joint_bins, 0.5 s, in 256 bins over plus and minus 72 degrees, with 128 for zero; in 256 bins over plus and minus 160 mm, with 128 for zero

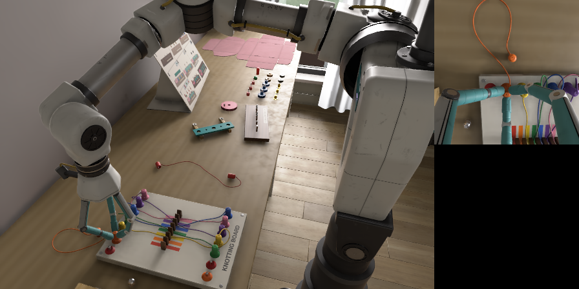R joints 103 -1 -120 76 -73 66 6, 500 135 42, 1 -4 -100, -43 -90 3, 8, tips 0 -10 198, 9 5 198, -9 5 198. Torso joints 339. Base. Camera 114 502 645, 28 -76 -59, -93 -36 1

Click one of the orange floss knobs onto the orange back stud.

128 128 128 128 128 128 128 31 128 110 134 149 141 136 107 141 137 128 128 128 128
